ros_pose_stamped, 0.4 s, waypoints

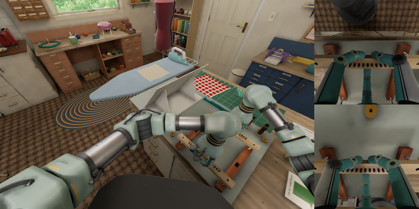R 536 -354 982, 0 0 -100, -97 -25 0, 29, tips 0 -19 145, 13 4 145, -31 15 146. L 347 -164 990, -6 6 -100, 26 96 5, 29, tips 0 20 145, 14 -4 145, -30 -16 147. Base. Head 7 44. Camera 108 5 1542, 71 8 -70, 11 -99 0
right_pose: {position: {x: 0.5360, y: -0.3541, z: 0.9823}, orientation: {x: 0.791, y: -0.612, z: 0.002, w: 0.001}}
right_gripper: {position: 0.0289}
right_thumb: {thumb_x: 0.0000, thumb_y: -0.0191, thumb_z: 0.1446}
right_index: {index_x: 0.0132, index_y: 0.0043, index_z: 0.1452}
right_middle: {middle_x: -0.0308, middle_y: 0.0154, middle_z: 0.1465}
left_pose: {position: {x: 0.3471, y: -0.1641, z: 0.9905}, orientation: {x: -0.131, y: -0.990, z: -0.027, w: 0.034}}
left_gripper: {position: 0.0295}
left_thumb: {thumb_x: 0.0000, thumb_y: 0.0200, thumb_z: 0.1449}
left_index: {index_x: 0.0136, index_y: -0.0043, index_z: 0.1451}
left_middle: {middle_x: -0.0301, middle_y: -0.0157, middle_z: 0.1471}
base: {forward: 0.0000, left: 0.0000, turn_left: 0.000}
head: {pan: 0.114, tilt: 0.775}

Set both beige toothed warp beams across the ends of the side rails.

right_pose: {position: {x: 0.5359, y: -0.3540, z: 0.9824}, orientation: {x: 0.793, y: -0.609, z: 0.001, w: 0.001}}
right_gripper: {position: 0.0144}
right_thumb: {thumb_x: 0.0000, thumb_y: -0.0177, thumb_z: 0.1442}
right_index: {index_x: 0.0063, index_y: 0.0046, index_z: 0.1425}
right_middle: {middle_x: -0.0204, middle_y: 0.0106, middle_z: 0.1435}
left_pose: {position: {x: 0.3473, y: -0.1641, z: 0.9847}, orientation: {x: -0.130, y: -0.991, z: -0.027, w: 0.033}}
left_gripper: {position: 0.0148}
left_thumb: {thumb_x: 0.0000, thumb_y: 0.0188, thumb_z: 0.1439}
left_index: {index_x: 0.0058, index_y: -0.0052, index_z: 0.1423}
left_middle: {middle_x: -0.0191, middle_y: -0.0100, middle_z: 0.1432}
base: {forward: 0.0000, left: 0.0003, turn_left: 0.000}
